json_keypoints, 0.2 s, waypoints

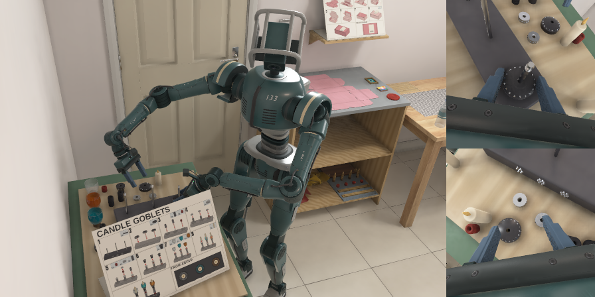R 522 -305 931, -16 48 -86, 95 30 -1, 71. L 471 -107 919, 28 -66 -69, -92 -40 1, 54. Base. Camera 1422 935 2115, -63 -54 -56, -67 74 3
{"right": {"points": [541.2, -362.6, 1034.8, 478.7, -318.4, 931.8, 565.4, -290.8, 931.2]}, "left": {"points": [437.6, -27.5, 1002.4, 436.9, -121.8, 919.3, 505.3, -92.3, 918.7]}, "base": [0.0, 0.0, 0.000]}

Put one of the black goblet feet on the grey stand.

{"right": {"points": [541.2, -362.5, 1034.9, 478.7, -318.4, 931.9, 565.4, -290.8, 931.3]}, "left": {"points": [437.5, -27.3, 996.2, 430.2, -123.7, 912.4, 511.5, -88.6, 911.7]}, "base": [-0.1, 0.1, 0.000]}
